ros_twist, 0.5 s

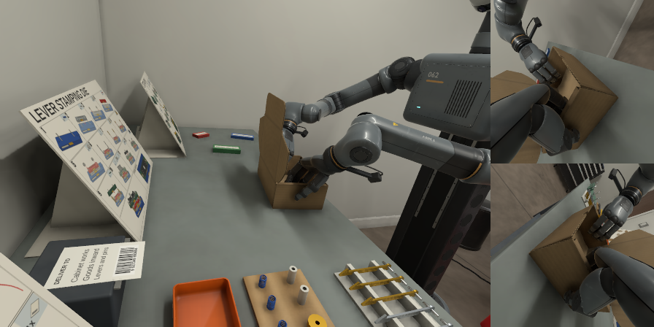R 629 -154 30, 45 -9 -89, 20 98 1, 4, tips 17 39 121, 25 59 123, 6 59 124, -14 61 120. L 663 65 47, 45 -7 -89, 20 98 2, 4, tips 15 -37 121, 24 -57 122, 6 -57 122, -14 -58 120. Base. Camera 1037 573 369, -35 -86 -38, -94 33 11

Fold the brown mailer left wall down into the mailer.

right_twist: {linear: {x: 0.000, y: 0.001, z: 0.022}, angular: {x: 0.00, y: 0.00, z: 0.00}}
right_gripper: {position: 0.011}
right_thumb: {thumb_x: -0.007, thumb_y: -0.043, thumb_z: 0.015}
right_index: {index_x: 0.002, index_y: 0.020, index_z: 0.006}
right_middle: {middle_x: 0.000, middle_y: 0.021, middle_z: 0.006}
right_ring: {ring_x: 0.000, ring_y: 0.008, ring_z: 0.000}
left_twist: {linear: {x: 0.001, y: 0.003, z: 0.017}, angular: {x: 0.00, y: 0.00, z: 0.00}}
left_gripper: {position: 0.011}
left_thumb: {thumb_x: -0.007, thumb_y: 0.044, thumb_z: 0.013}
left_index: {index_x: 0.002, index_y: -0.024, index_z: 0.006}
left_middle: {middle_x: 0.000, middle_y: -0.015, middle_z: 0.003}
left_ring: {ring_x: 0.001, ring_y: -0.007, ring_z: 0.002}
cmd_vel: {linear: {x: 0.000, y: 0.000}, angular: {z: -0.004}}
